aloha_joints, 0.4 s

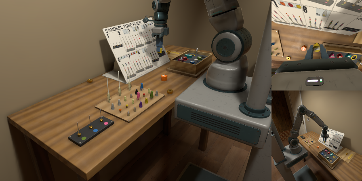R joints 5 23 -21 117 12 42 -44, 463 -166 141, 0 0 -100, 20 -98 0, 23. Torso joints 561. Base. Camera -131 836 480, 54 -71 -46, -80 -60 -3
[0.087, 0.395, -0.363, 2.041, 0.208, 0.734, -0.776, 0.21, 0.561, 0.000, 0.000, 0.000]

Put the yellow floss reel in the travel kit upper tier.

[0.321, 0.456, -0.372, 1.974, 0.229, 0.747, -1.040, 0.01, 0.561, 0.000, 0.000, 0.000]
